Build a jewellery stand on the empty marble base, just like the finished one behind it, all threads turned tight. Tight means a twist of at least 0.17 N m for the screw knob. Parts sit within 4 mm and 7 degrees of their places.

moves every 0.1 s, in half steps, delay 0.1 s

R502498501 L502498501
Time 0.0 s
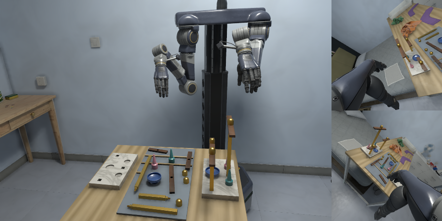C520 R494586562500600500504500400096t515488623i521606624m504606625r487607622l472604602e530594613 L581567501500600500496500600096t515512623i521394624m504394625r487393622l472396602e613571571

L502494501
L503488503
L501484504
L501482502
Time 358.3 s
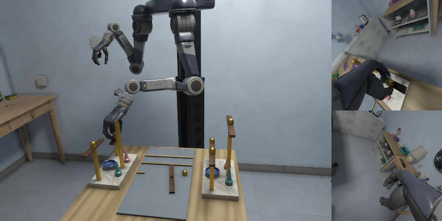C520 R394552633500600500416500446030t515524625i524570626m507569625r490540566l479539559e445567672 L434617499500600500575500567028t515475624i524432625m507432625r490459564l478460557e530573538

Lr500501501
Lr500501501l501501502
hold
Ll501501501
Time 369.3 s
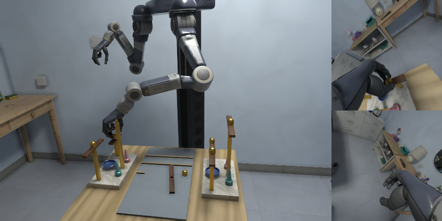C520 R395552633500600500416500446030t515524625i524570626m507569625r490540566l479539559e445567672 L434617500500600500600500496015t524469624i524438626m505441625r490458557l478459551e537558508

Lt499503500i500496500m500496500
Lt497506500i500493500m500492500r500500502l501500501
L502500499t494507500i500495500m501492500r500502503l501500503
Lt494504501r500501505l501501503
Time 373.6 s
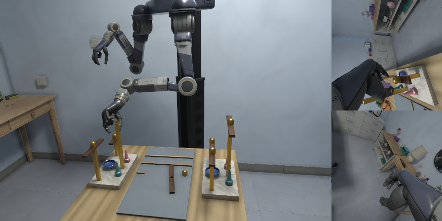C520 R395552633500600500416500446030t515524625i524570626m507569625r490540566l479539559e445567672 L434611501527571435593500538018t515477624i516431626m506456575r490460566l479461560e523572531

L497502503472484487500
L497502503473484487500
L499502502475484486500
L499506502480488489500
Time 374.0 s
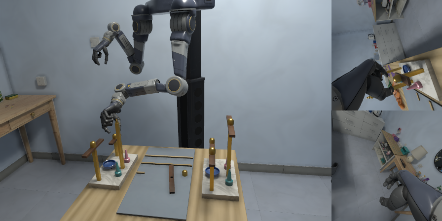C520 R394552633500600500416500446030t515524625i524570626m507569625r490540566l479539559e445567672 L434611501544550425586500551018t515477624i515430625m506456575r490460566l479461560e506569527

L499512502488494493500
L502512501495496497500
L504506501498498499500
hold
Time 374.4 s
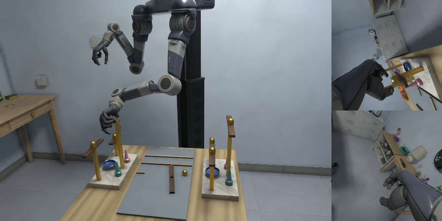C520 R394552633500600500416500446030t515524625i524570626m507569625r490540566l479539559e445567672 L434613501549544424584500554018t515477624i515430625m506456575r490460566l479461560e502568528

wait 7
L504500499
hold
hold
L502506499
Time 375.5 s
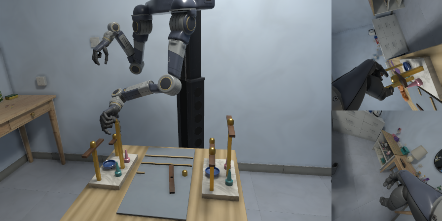C520 R394552633500600500416500446030t515524625i524570626m507569625r490540566l479539559e445567672 L434613501549543424584500554018t515477624i515430625m506456575r490460566l479461560e502568528

L504514499
L504518499
L502520499
L502518499
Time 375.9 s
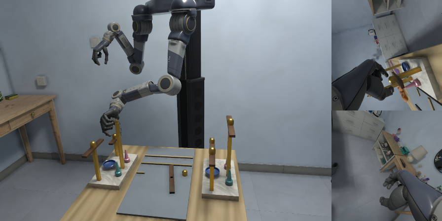C520 R395552633500600500416500446030t515524625i524570626m507569625r490540566l479539559e445567672 L434616501549543424584500554018t515477624i515430625m506456575r490460566l479461560e501568528

L502512499
hold
hold
hold
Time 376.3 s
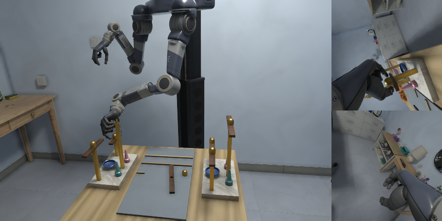C520 R394552633500600500416500446030t515524625i524570626m507569625r490540566l479539559e445567672 L434619501549543424584500554018t515477624i515430625m506456575r490460566l479461560e500568529

L502498501t500495500i500505500
L501500502
Lt500495500i500505500
Lt499496500i500505500
Lt499496500i500505500
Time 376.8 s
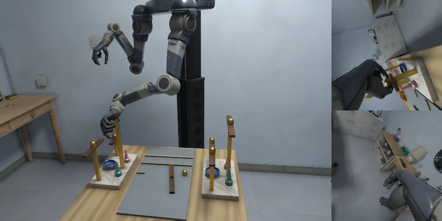C520 R394552633500600500416500446030t515524625i524570626m507569625r490540566l479539559e445567672 L434619501548543424584500554010t515471624i515435626m506456575r490460566l479461560e500568529

Lt500500499i500501500
Lt501488496i502512496m500500498r500500498l500500498
Lt503475491i505524490m500500497r500500497
Lt504468486i506531485m500500497r500500497l501500497
L504498501500502500500t503469487m500500497r500500497
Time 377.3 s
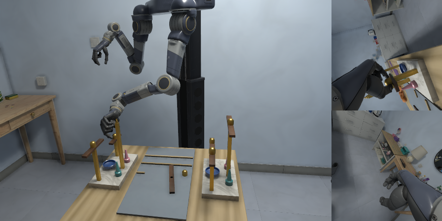C520 R395552633500600500416500446030t515524625i524570626m507569625r490540566l479539559e445567672 L434619501548543424584500554007t516469624i517438625m506456573r490460565l479461558e500568529

L506500500502514499500t502469487i503531485m500500497r500500497l501499497
L506500500500528500500m500500497r500500497
L509500502500534500500m500500497r500500497l500500498e566512498
L509498502500534500500m500500497r500500497l500500498
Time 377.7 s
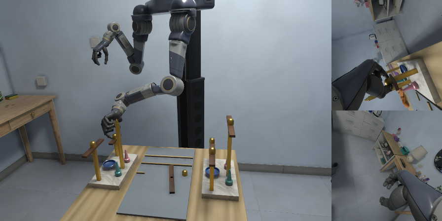C520 R394552633501600500416500446030t515524625i524570626m507569625r490540566l479539559e445567672 L434619501538543418591500542006t516468624i515438625m506456569r490460560l479460555e510570528

L507498502500532500500
L505500503500530500500m500500497r500499498l500499498
L504500499500520500500
Li506531485m500500497l500499498
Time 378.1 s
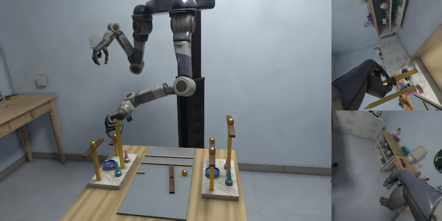C520 R395552633500600500416500446030t515524625i524570626m507569625r490540566l479539559e445567672 L434619502518544412598500520000t516465623i516442624m507456565r490459558l479459552e522571528

L505500495t502477490i504522490m500499498r499499499
Lt501482493i503517493m500499499l500499500
Lt500487496i501511496m500500501r499499500l500500501
L504500493t500490497i501508497m500500502r500499501
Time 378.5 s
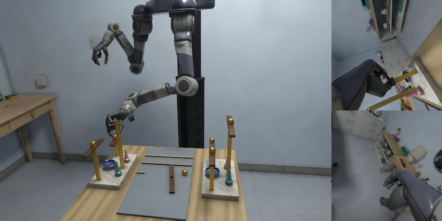C520 R394552633500600500416500446030t515524625i524570626m507569625r490540566l479539559e445567672 L434619502516544412598499518000t516463623i517446624m507455563r490458557l478458551e522571527

Lt500495498i501502498m500501503r500500502l500500501
Lt499505500i499493500m500501507r501503503l501502505
Lt499512502i499486502m500501505r500500505l500501504
Lt498513502i498486503r500501504l501502505
Lt498512501m500500502l500501504
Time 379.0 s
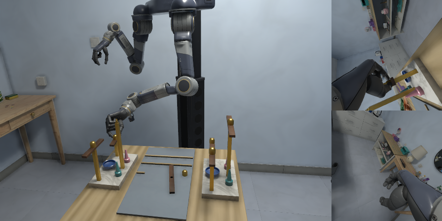C520 R395552633500600500416500446030t515524625i524570626m507569625r490540566l479539559e445567672 L434619502516544412598499518004t516467623i516439624m507457570r490460561l478460556e522571527

Lt499505500r500500502
Lt500501500m500500502r500500502
Lt500498500m499500502r500500502
L502498499501500502500m499500502r500500502l501500500
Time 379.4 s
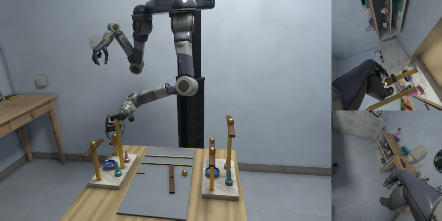C520 R395552633500600500416500446030t515524625i524570626m507569625r490540566l479539559e445567672 L434619501517544412598499518018t515477624i515431626m507457572r490460564l478461559e522571527

Lm500500502
hold
L502500501
hold
hold
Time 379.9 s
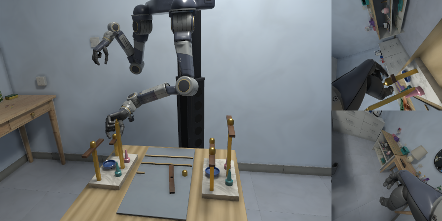C520 R395552633500600500416500446030t515524625i524570626m507569625r490540566l479539559e445567672 L434619501516544412598500518016t515475624i515431626m507457574r490460566l479461560e522571527

L504498499t500495500i500507499
L503498497
Lt500495500i500507500
Lt500496500i500503500
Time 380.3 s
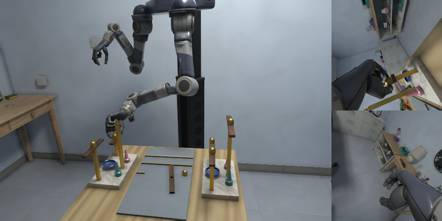C520 R395552633500600500416500446030t515524625i524570626m507569625r490540566l479539559e445567672 L434619501516544412598500518010t515471624i515436625m507457574r490460566l479461560e522571527

Lt501491497i502509497m500499499r500500499l500500499
Lt502480493i503520492m500500497r500500497l500500497
Lt503472488i505528487
L502498499500502500500i505526488m500500497r500500497l501500497
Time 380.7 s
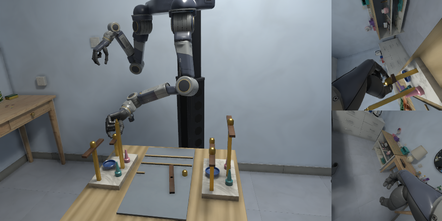C520 R395552633500600500416500446030t515524625i524570626m507569625r490540566l479539559e445567672 L434619501516544412598500518007t515469624i515438625m507457572r490460563l479461557e522571527

L504498499500514500500t503472489i505527488m500500497r500500497l501499497
L506498500498526501500m500500497
L510500499500532500500m500500497r500500497l500500498
L508500500500532500500m500500497l500500498
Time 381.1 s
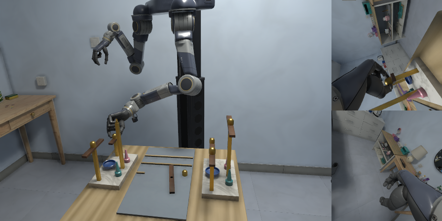C520 R394552633500600500416500446030t515524625i524570626m507569625r490540566l479539559e445567672 L434618501504543410600500505006t516469624i516438625m507457569r490460561l479460554e525568522

L508500500500532500500t502473489m500500497r500499497l500500498
L506500500502530499500
L504500501502520499500t502475490i505529487m500500497l500499499
Li505529487m500499498r499499499l500499499
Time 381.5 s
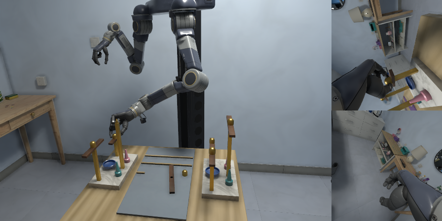C520 R395552633500600500416500446030t515524625i524570626m507569625r490540566l479539559e445567672 L435619501484544412598500482006t516467623i515437625m507456565r490459558l479460552e530560509

hold
hold
Lt500487496i502515495
Lt499500500i499500500
Lt500502500i500499500r501500500
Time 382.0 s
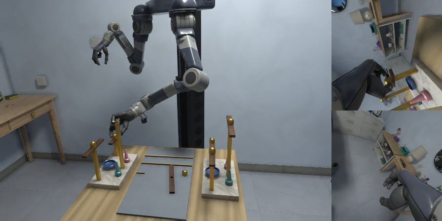C520 R395552633500600500416500446030t515524625i524570626m507569625r490540566l479539559e445567672 L435619501483544412598500481007t516468623i515435626m507456563r490458557l478459552e531559508

Lt500503500i500498500
Lt501503500i501497500
Lt500503500
Lm500501501r500500501l500500501
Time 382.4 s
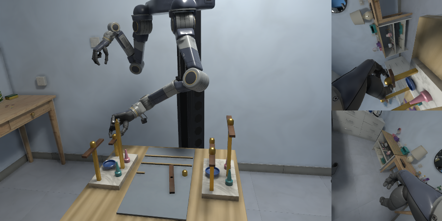C520 R395552633500600500416500446030t515524625i524570626m507569625r490540566l479539559e445567672 L435619501483544412598500481013t516472623i516432626m507456563r491458557l479459551e531559507

Lt500502500m500501503r499501502
Lt499502501m500500506r500503503l500501503
Lt499502501m500500506r500501506
Li499500500m499500506r500500505l501501505
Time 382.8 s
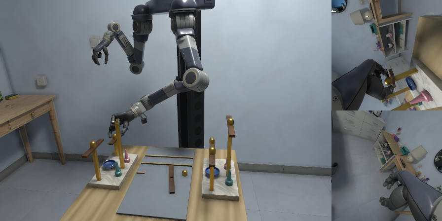C520 R395552633500600500416500446030t515524625i524570626m507569625r490540566l479539559e445567672 L435619501483544412598500481015t516474624i516431626m507456568r490461560l478460554e531559507

Li499500499m499500505r500500503
L502496499t500502500i500498499m500500502r500500502l500500504
L502484499m500500502r500500502l500500502
L502470499500498500500i500499500
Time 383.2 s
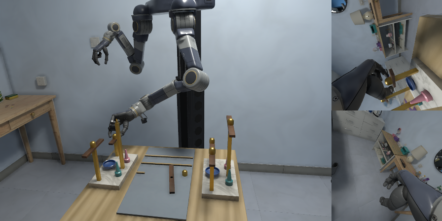C520 R395552633500600500416500446030t515524625i524570626m507569625r490540566l479539559e445567672 L435618501483544412598500481017t515476624i515430625m506457573r490460564l479461559e531559507

L497450490500490500500
L494432479498480501500
L490426472498470501500
L488428466500464500500
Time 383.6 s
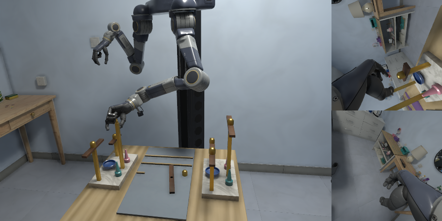C520 R395552633500600500416500446030t515524625i524570626m507569625r490540566l479539559e445567672 L434606498492544410600500492019t515477624i515430625m506457574r490460566l479461559e531559507

L488438458500462500500
L486452450498464501500
L485468440498464501500
L485480431500462500500
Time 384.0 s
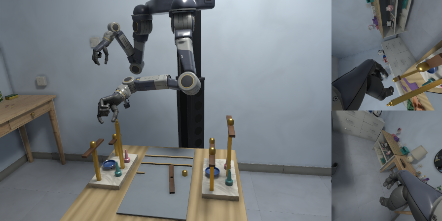C520 R395552633500600500416500446030t515524625i524570626m507569625r490540566l479539559e445567672 L431594487518544412598500520019t515477624i515430625m506457574r490460566l479461559e524564514

L483488424500462500500
L480494420498464501500
L480500419499464502500
L480506420499464502500
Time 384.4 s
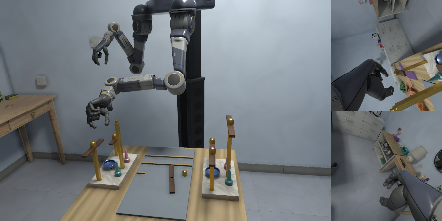C520 R394552633500600500416500446030t515524625i524570626m507569625r490540566l479539559e445567672 L428592471543543421588499548019t515477624i515430625m506457574r490460566l479461559e508562513

L482514426501466502500
L484520436501470502500
L492522457500480500500
L498520478500490500500
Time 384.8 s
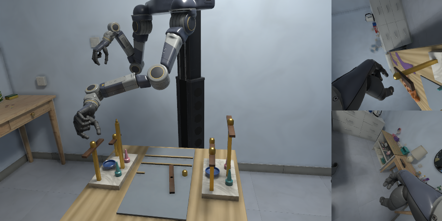C520 R394552633500600500416500446030t515524625i524570626m507569625r490540566l479539559e446567672 L424596456561544434573500568019t515477624i515430625m506457574r490460566l479461559e490554511

L502512491
hold
hold
hold
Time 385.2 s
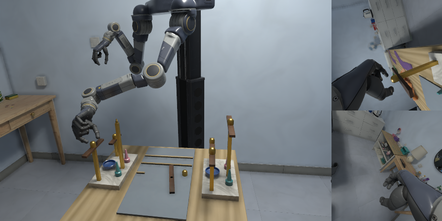C520 R395552633500600500416500446030t515524625i524570626m507569625r490540566l479539559e446567672 L424598454563544436571499570019t515477624i515430625m506457574r490460566l479461559e486552512

hold
L502506501
L502512501
L502518501
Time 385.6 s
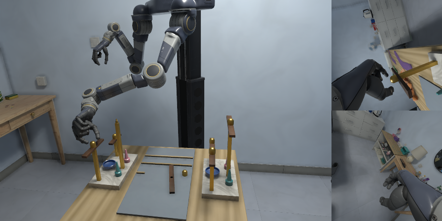C520 R395552633500600500416500446030t515524625i524570626m507569625r490540566l479539559e446567672 L424599454563544436572499570019t515477624i515430625m506457574r490460566l479461559e486553512

L504520501
L504516501
L502510501
hold
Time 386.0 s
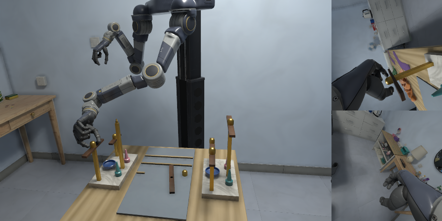C520 R395552633500600500416500446030t515524625i524570626m507569625r490540566l479539559e446567672 L424603454563544436572500570019t515477624i515430625m506457574r490460566l479461559e484553514

L502500499
hold
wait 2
Lt500495500i500504500
hold
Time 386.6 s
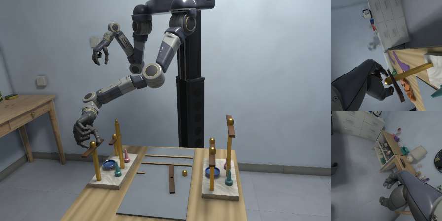C520 R395552633500600500416500446030t515524625i524570626m507569625r490540566l479539559e446567672 L424604454563544436572499570017t515476624i515430625m506457574r490460566l479461559e484553514

Lt500495500i500504500
Lt500496500i500504500
Lt500496500i500504500
Lt500496500i500505500
Lt500496499i500505499
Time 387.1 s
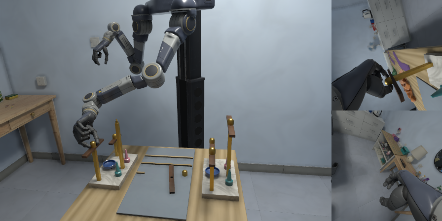C520 R395552633500600500416500446030t515524625i524570626m507569625r490540566l479539559e446567672 L424604454563544436572499570009t515470625i515435626m506457574r490460566l479461559e484553514

Lt501485495i502516495m500500497r500499498l500500498
Lt502474489i504525489r500500497
Lt503472488i505527488m500500497l501500497
Lt502471488i505528488m500500497r500500497
Lm500500497r500500497l501499498
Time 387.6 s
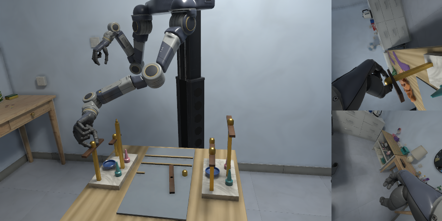C520 R395552633500600500416500446030t515524625i524570626m507569625r490540566l479539559e446567672 L424604454563544436572499570006t516468624i515437625m506457571r491460563l479461556e484553514

Lm500500497r500500497l500500498
Lm500500497r500500497l500500498
hold
Lm500500497r499499498l500499498
